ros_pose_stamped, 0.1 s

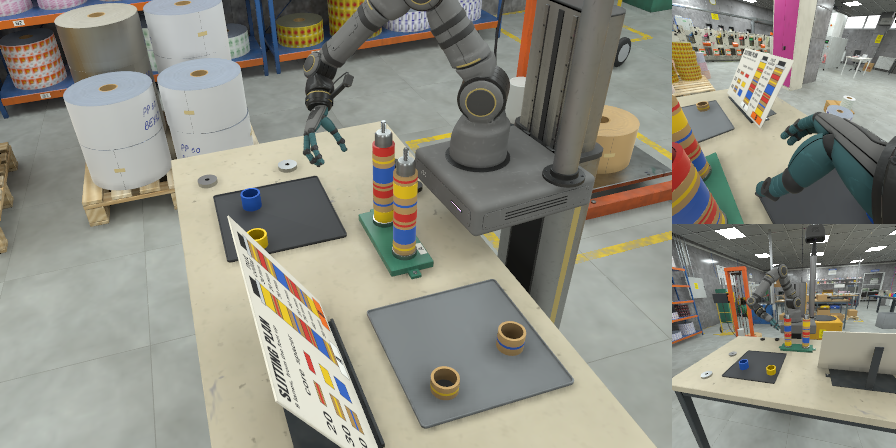R 395 -78 982, -27 57 -77, 90 43 0, 64, tips 12 1 104, 18 77 106, 3 78 105. Base. Camera 763 1042 1646, -25 -77 -59, -94 35 -5
pose: {position: {x: 0.3951, y: -0.0780, z: 0.9821}, orientation: {x: -0.502, y: -0.797, z: -0.178, w: 0.284}}
gripper: {position: 0.0644}
thumb: {thumb_x: 0.0121, thumb_y: 0.0006, thumb_z: 0.1045}
index: {index_x: 0.0177, index_y: 0.0773, index_z: 0.1056}
middle: {middle_x: 0.0031, middle_y: 0.0778, middle_z: 0.1052}
base: {forward: 0.0000, left: 0.0000, turn_left: 0.000}

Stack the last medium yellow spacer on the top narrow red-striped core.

pose: {position: {x: 0.4573, y: -0.0907, z: 0.9519}, orientation: {x: -0.546, y: -0.768, z: -0.194, w: 0.274}}
gripper: {position: 0.0649}
thumb: {thumb_x: 0.0122, thumb_y: 0.0007, thumb_z: 0.1045}
index: {index_x: 0.0177, index_y: 0.0783, index_z: 0.1056}
middle: {middle_x: 0.0031, middle_y: 0.0780, middle_z: 0.1053}
